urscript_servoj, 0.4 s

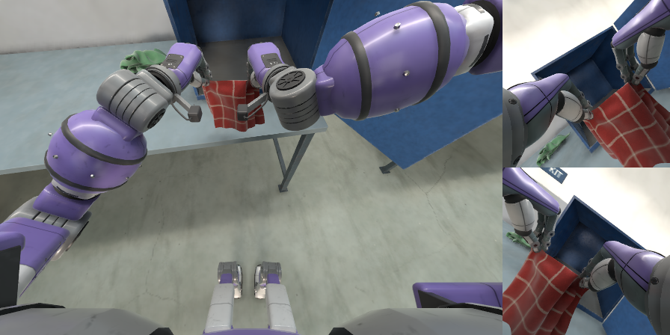R joints 125 31 -119 125 5 -73 112, 545 -6 1048, 59 15 -79, 77 19 61, 0, tips 15 38 125, 21 52 126, 4 50 126, -12 47 122. L joints 48 38 -29 131 8 -62 39, 543 116 1048, 60 -15 -79, -77 19 -61, 0, tips 16 -40 125, 21 -52 126, 4 -48 125, -12 -47 121. Torso joints 454. Base. Head 0 62. Camera 140 0 1321, 47 0 -88, 0 -100 0
servoj([2.1758, 0.5400, -2.0796, 2.1787, 0.0793, -1.2792, 1.9495]) # right
rq_move(255) # right
set_thumb([0.015, 0.038, 0.125]) # right
set_index([0.021, 0.052, 0.126]) # right
set_middle([0.004, 0.050, 0.126]) # right
set_ring([-0.012, 0.047, 0.122]) # right
servoj([0.8350, 0.6586, -0.5123, 2.2782, 0.1467, -1.0763, 0.6813]) # left
rq_move(255) # left
set_thumb([0.016, -0.040, 0.125]) # left
set_index([0.021, -0.052, 0.126]) # left
set_middle([0.004, -0.048, 0.125]) # left
set_ring([-0.012, -0.047, 0.121]) # left
set_torso([0.454])
set_base([0.000, 0.000, 0.0000])
set_head([-0.0005, 1.0834])

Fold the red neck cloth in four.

servoj([2.1760, 0.5387, -2.0795, 2.1784, 0.0800, -1.2801, 1.9488]) # right
set_thumb([0.022, 0.084, 0.098]) # right
set_index([0.019, 0.025, 0.111]) # right
set_middle([0.005, 0.035, 0.118]) # right
servoj([0.8334, 0.6603, -0.5104, 2.2785, 0.1471, -1.0751, 0.6820]) # left
set_thumb([0.022, -0.085, 0.097]) # left
set_index([0.018, -0.024, 0.111]) # left
set_middle([0.005, -0.035, 0.118]) # left
set_base([0.000, -0.005, 0.0026])
set_head([0.0001, 1.0820])
